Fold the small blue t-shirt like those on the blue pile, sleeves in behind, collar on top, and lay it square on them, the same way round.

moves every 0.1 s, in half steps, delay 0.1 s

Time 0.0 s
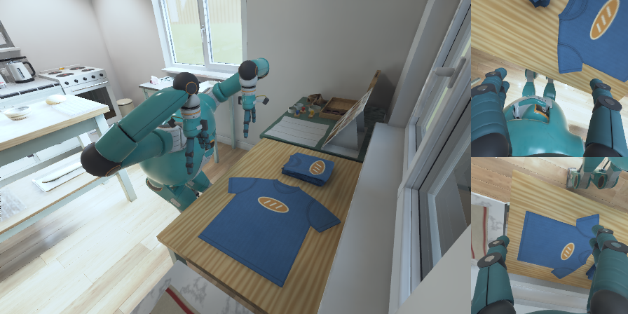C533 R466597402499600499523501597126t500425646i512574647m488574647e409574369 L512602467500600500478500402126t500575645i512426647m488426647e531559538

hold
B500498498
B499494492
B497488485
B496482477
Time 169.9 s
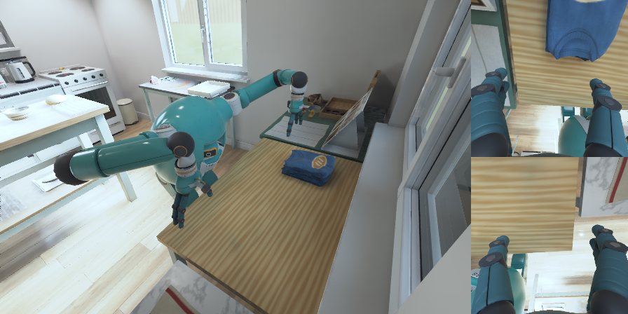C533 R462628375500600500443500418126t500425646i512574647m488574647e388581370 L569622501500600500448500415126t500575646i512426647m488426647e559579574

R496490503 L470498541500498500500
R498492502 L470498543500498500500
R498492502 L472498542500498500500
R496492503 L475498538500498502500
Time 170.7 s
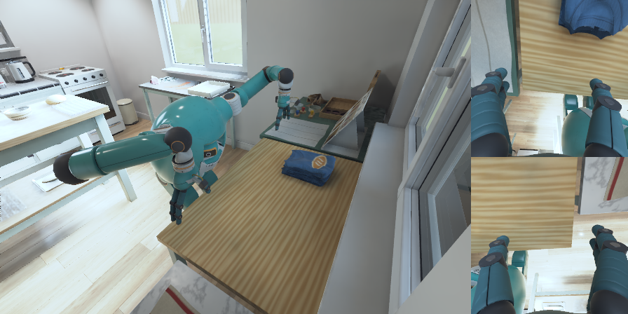C533 R461625376500600500443500418126t500425646i512574647m488574647e387580370 L558621516500600500451500413126t500575646i512426647m488426647e547578589

hold
hold
hold
hold
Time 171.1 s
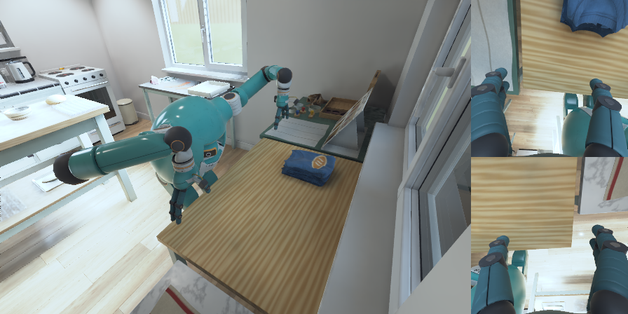C533 R461625376500600500443500418126t500425646i512574647m488574647e387580370 L558621517500600500451500413126t500575646i512426647m488426647e547578589

hold
hold
hold
hold
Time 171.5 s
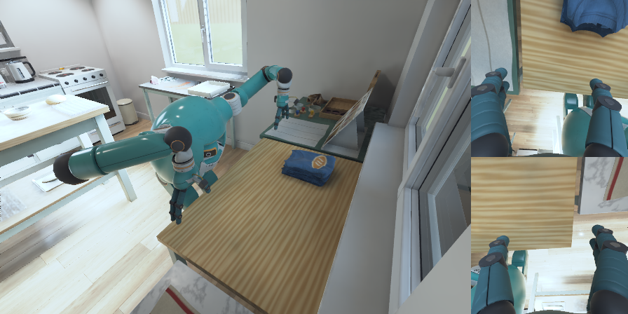C533 R461625376500600500443500418126t500425646i512574647m488574647e387580370 L558621517500600500451500413126t500575646i512426647m488426647e547578589

hold
hold
hold
hold
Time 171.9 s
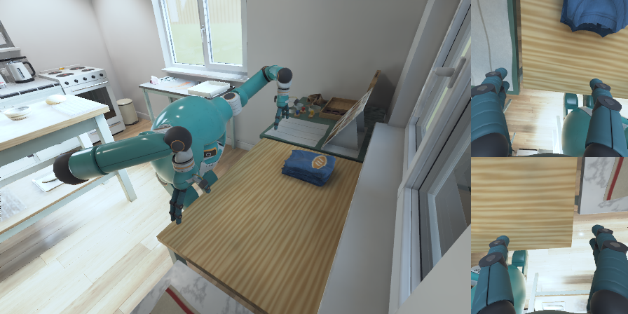C533 R461625376500600500443500418126t500425646i512574647m488574647e387580370 L558621517500600500451500413126t500575646i512426647m488426647e547578589

done
